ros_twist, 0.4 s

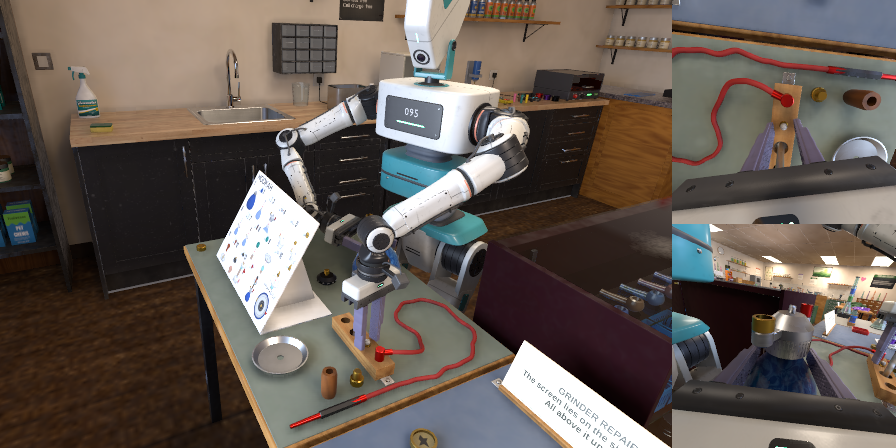R 301 75 101, -26 96 -14, 97 26 0, 85. L 573 274 48, 0 0 -100, 100 1 0, 36. Base. Camera 1171 797 687, -62 -66 -42, -74 67 3

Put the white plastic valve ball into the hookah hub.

right_twist: {linear: {x: 0.000, y: 0.000, z: 0.000}, angular: {x: 0.00, y: 0.00, z: 0.00}}
right_gripper: {position: 0.081}
left_twist: {linear: {x: 0.000, y: 0.002, z: -0.002}, angular: {x: 0.00, y: 0.00, z: 0.00}}
left_gripper: {position: 0.008}
cmd_vel: {linear: {x: 0.000, y: 0.000}, angular: {z: 0.000}}
